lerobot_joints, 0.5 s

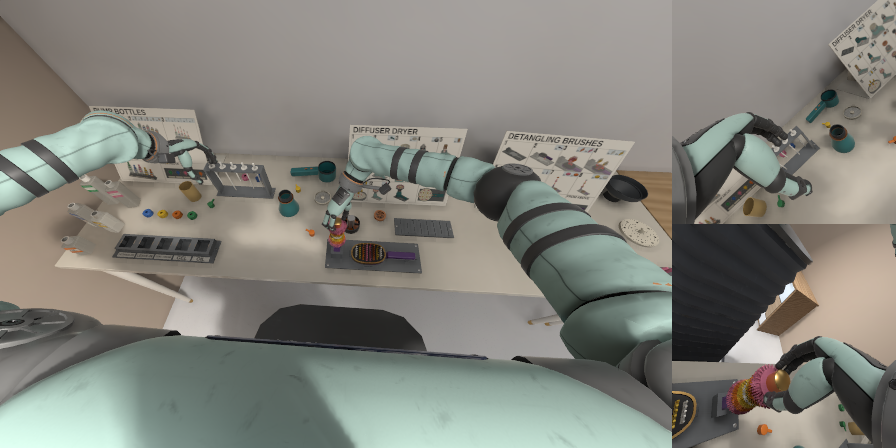R joints 68 21 -78 66 138 -83 -65, 400 22 227, -1 1 -100, -72 69 1, 32, tips 12 17 104, 20 61 105, 6 61 105. L joints 29 83 -37 103 93 -50 38, 471 378 338, -1 -19 -98, -99 11 -1, 61, tips 13 -3 105, 18 -76 105, 3 -76 105. Torso joints 435. Base. Camera 62 6 772, 52 3 -85, 7 -100 0
{"right_j1.pos": 68.4, "right_j2.pos": 20.9, "right_j3.pos": -78.4, "right_j4.pos": 66.1, "right_j5.pos": 137.9, "right_j6.pos": -83.2, "right_j7.pos": -65.2, "right_grip.pos": 40, "right_thumb_x.pos": 12.3, "right_thumb_y.pos": 16.9, "right_thumb_z.pos": 104.3, "right_index_x.pos": 20.2, "right_index_y.pos": 61.5, "right_index_z.pos": 105.2, "right_middle_x.pos": 5.7, "right_middle_y.pos": 61.3, "right_middle_z.pos": 105.5, "left_j1.pos": 29.0, "left_j2.pos": 83.1, "left_j3.pos": -36.9, "left_j4.pos": 102.9, "left_j5.pos": 92.5, "left_j6.pos": -50.3, "left_j7.pos": 38.0, "left_grip.pos": 75, "left_thumb_x.pos": 12.6, "left_thumb_y.pos": -2.5, "left_thumb_z.pos": 104.7, "left_index_x.pos": 18.2, "left_index_y.pos": -75.8, "left_index_z.pos": 105.4, "left_middle_x.pos": 3.4, "left_middle_y.pos": -75.6, "left_middle_z.pos": 105.2, "t1.pos": 434.6, "forward.pos": 0.0, "left.pos": 0.0, "turn_left.pos": 0.0}

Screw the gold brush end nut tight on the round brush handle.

{"right_j1.pos": 68.4, "right_j2.pos": 20.9, "right_j3.pos": -78.4, "right_j4.pos": 66.1, "right_j5.pos": 137.8, "right_j6.pos": -83.1, "right_j7.pos": -65.1, "right_grip.pos": 24, "right_thumb_x.pos": 13.1, "right_thumb_y.pos": 20.0, "right_thumb_z.pos": 104.4, "right_index_x.pos": 20.3, "right_index_y.pos": 51.8, "right_index_z.pos": 105.3, "right_middle_x.pos": 5.7, "right_middle_y.pos": 55.9, "right_middle_z.pos": 105.7, "left_j1.pos": 29.0, "left_j2.pos": 83.0, "left_j3.pos": -36.9, "left_j4.pos": 103.0, "left_j5.pos": 92.5, "left_j6.pos": -50.3, "left_j7.pos": 38.1, "left_grip.pos": 75, "left_thumb_x.pos": 12.6, "left_thumb_y.pos": -2.6, "left_thumb_z.pos": 104.7, "left_index_x.pos": 18.2, "left_index_y.pos": -76.0, "left_index_z.pos": 105.3, "left_middle_x.pos": 3.5, "left_middle_y.pos": -75.1, "left_middle_z.pos": 105.2, "t1.pos": 434.6, "forward.pos": 0.1, "left.pos": -0.1, "turn_left.pos": 0.0}
